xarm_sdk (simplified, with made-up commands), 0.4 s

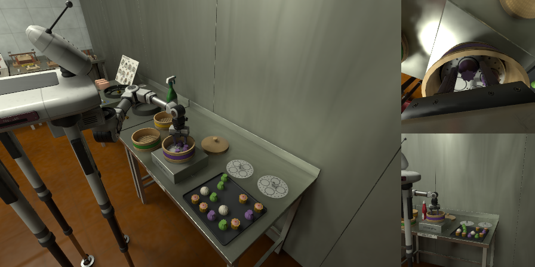R 610 -69 122, -1 0 -100, 73 -68 0, 53. Base. Camera 155 -977 872, 46 69 -56, 83 -56 -1
arm.set_servo_cartesian([609.7, -68.5, 121.5, -179.9, 0.3, 47.0])
arm.set_gripper_position(407)
base.move(0.0, 0.0, 0.0)

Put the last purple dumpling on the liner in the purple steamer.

arm.set_servo_cartesian([607.4, -81.5, 175.0, -179.9, 0.3, 42.1])
base.move(0.2, 0.2, 0.0)
